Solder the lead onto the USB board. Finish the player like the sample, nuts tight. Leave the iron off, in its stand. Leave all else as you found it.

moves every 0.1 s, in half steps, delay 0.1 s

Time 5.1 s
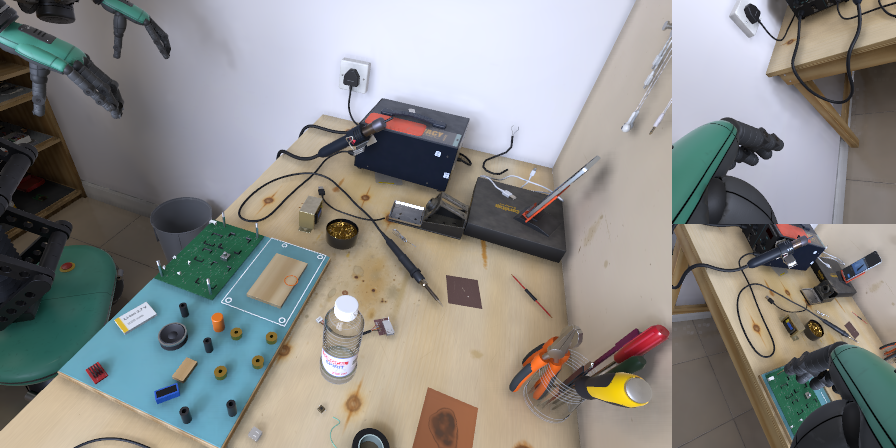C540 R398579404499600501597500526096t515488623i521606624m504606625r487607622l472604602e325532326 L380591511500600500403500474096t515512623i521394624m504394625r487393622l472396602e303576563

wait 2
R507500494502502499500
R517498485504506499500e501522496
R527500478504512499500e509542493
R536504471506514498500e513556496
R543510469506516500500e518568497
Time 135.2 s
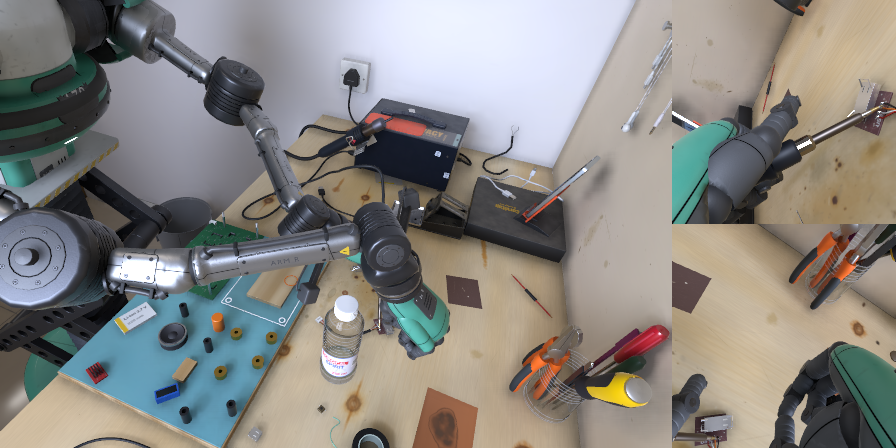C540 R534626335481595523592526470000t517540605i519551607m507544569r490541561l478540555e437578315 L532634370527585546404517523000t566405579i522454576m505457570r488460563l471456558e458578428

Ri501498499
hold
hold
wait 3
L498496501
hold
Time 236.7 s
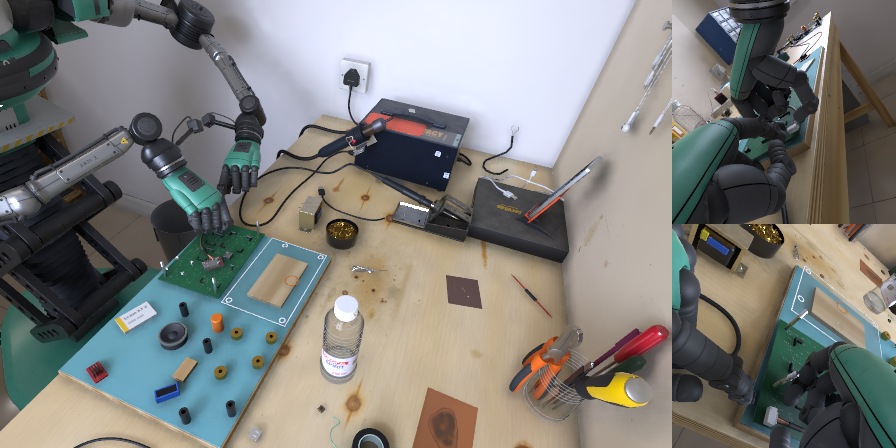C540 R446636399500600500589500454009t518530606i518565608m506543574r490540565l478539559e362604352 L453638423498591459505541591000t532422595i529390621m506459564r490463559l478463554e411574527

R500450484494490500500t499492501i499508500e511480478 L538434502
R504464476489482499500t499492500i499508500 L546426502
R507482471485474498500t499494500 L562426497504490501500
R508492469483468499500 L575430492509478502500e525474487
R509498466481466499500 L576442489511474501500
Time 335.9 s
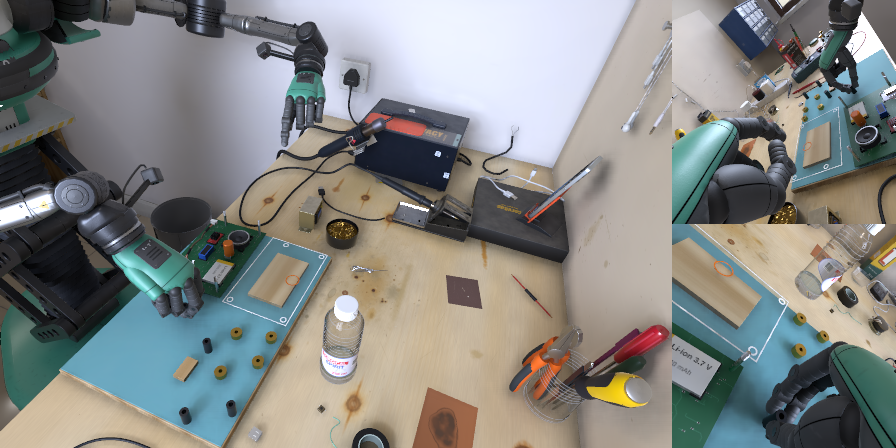C540 R448633347500600500593500464002t515540625i524558626m506557626r490540563l479539557e346596325 L486601428498594465505535594000t532422595i529390621m506459564r490463559l478463554e424566516

Rr500500497l500500498
Rr500500497l500500498
R500490500
R500466500t501509497r500501497l500501498
R504440507
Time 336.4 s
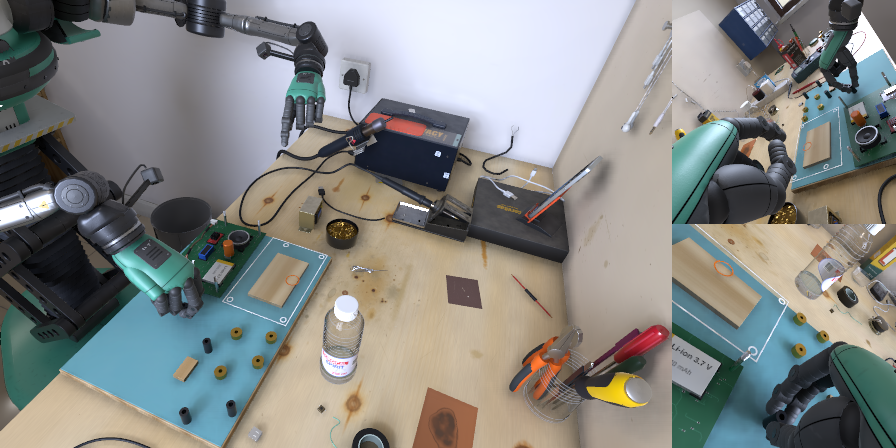C540 R448631347500600500593500464002t515539624i524557625m506557625r491540559l479540554e347595324 L486601428498594465505535594000t532422595i529390621m506459564r490463559l478463554e424566516

R512426528
R525432553502502499500r499501499l500501499e552482515
R536458577
R542486592500504500500
R546498599r500501499l500501499
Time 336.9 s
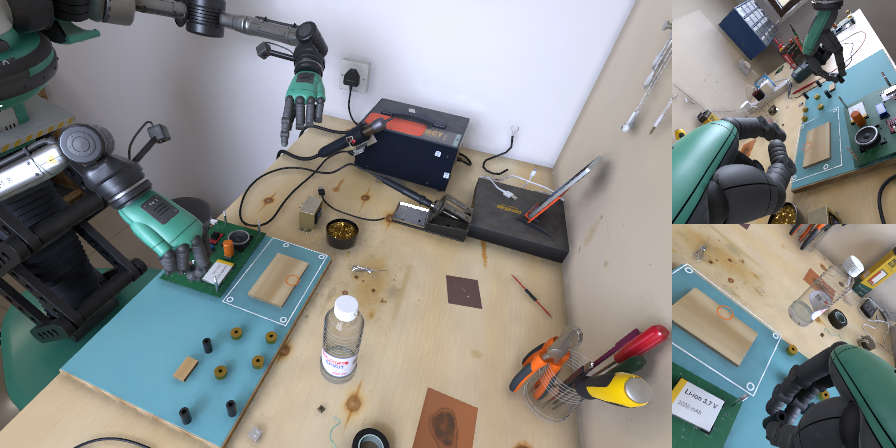C540 R454617358500600501593500463002t515539624i524557625m506557625r490541557l478541552e359592330 L486601428498594465505535594000t532422595i529390621m506459564r490463559l478463554e424566516

R547500601
R547498601499502498500
R544500600499504498500
R546500599500504500500
R542504592500504500500e549478572
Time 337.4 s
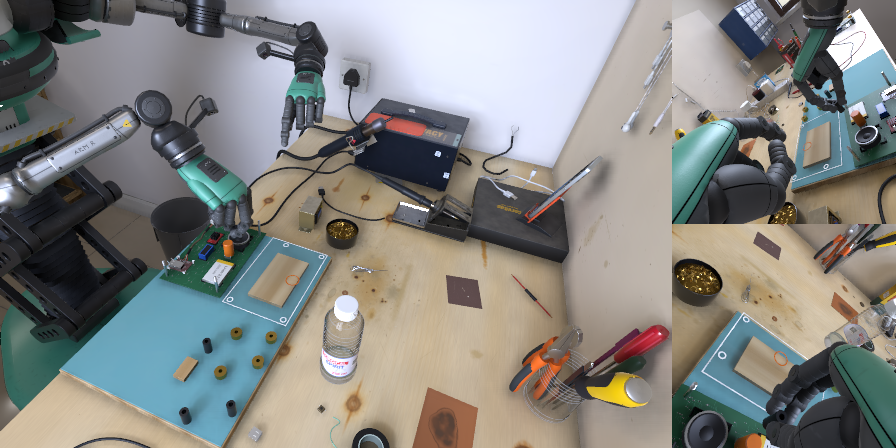C540 R465617384500600500592500461002t515540624i524557625m506557625r490542556l478542551e375591349 L486601428498594465505535594000t532422595i529390621m506459564r490463559l478463554e424566516

R531514568
R517522539
R506518515
hold
hold
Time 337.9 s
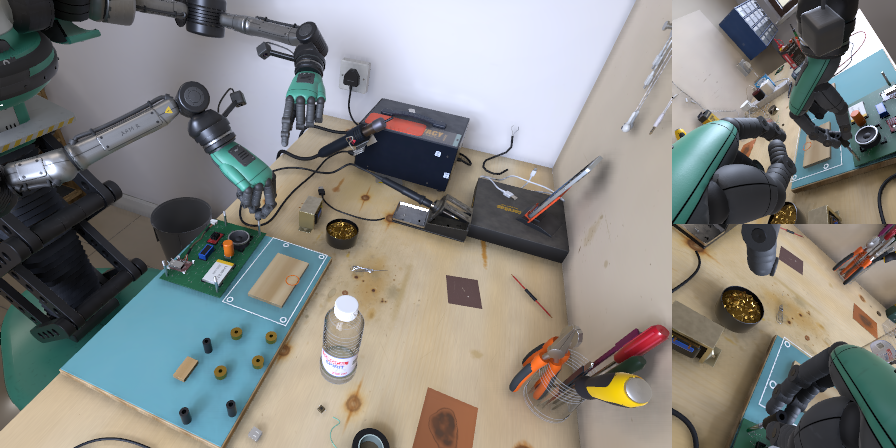C540 R471621397500600500591500459002t515540624i524557625m506557625r490542556l478542551e379589357 L486601428498594465505535594000t532422595i529390621m506459564r490463559l478463554e424566516

hold
R496500501498500492500
R494500502496500485500
hold
R498500501498500494500
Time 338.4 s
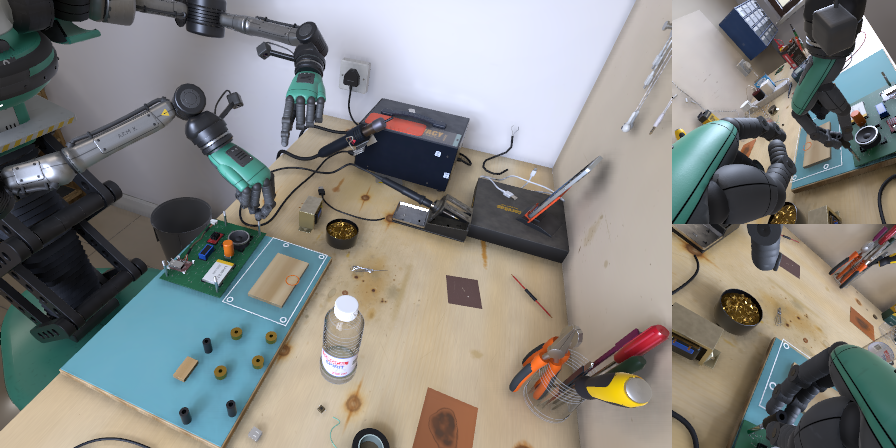C540 R471621397507600498591493459002t515540624i524557625m506557625r490542556l478542551e377591356 L486601428498594465505535594000t532422595i529390621m506459564r490463559l478463554e424566516

hold
hold
hold
R500504500
R500508500
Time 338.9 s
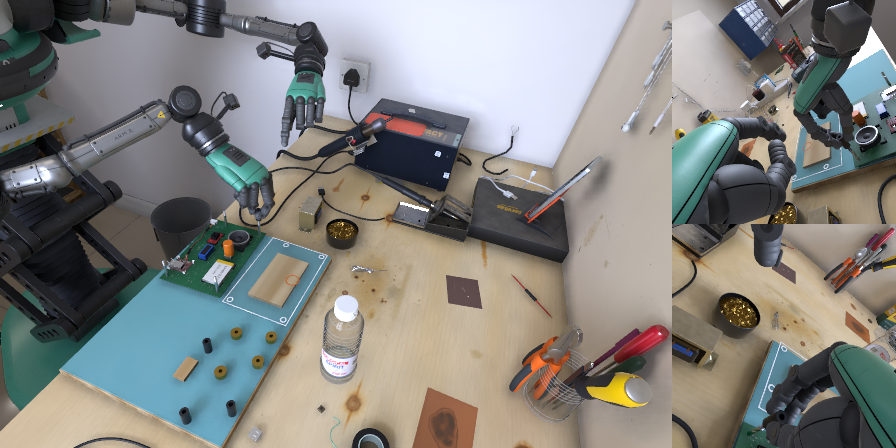C540 R471621397508600498591492459002t515540624i524557625m506557625r490542556l478542551e377591356 L486601428498594465505535594000t532422595i529390621m506459564r490463559l478463554e424566516

R500510500
R500510500
R499512498
R498512499
R500510500
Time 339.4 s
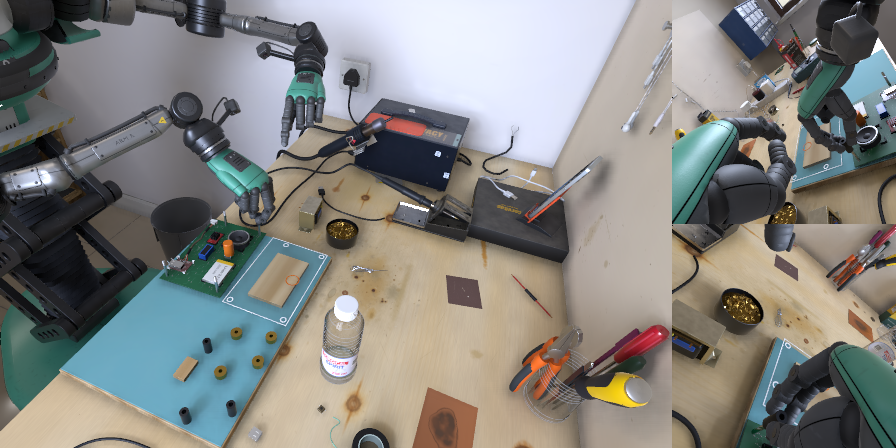C540 R471624397508600498591492459002t515540624i524557625m506557625r490542556l478542551e376592356 L486601428498594465505535594000t532422595i529390621m506459564r490463559l478463554e424566516

R500510500
R500510500
R498512501
R498512501
R500512500t500508498i499494498r500501500
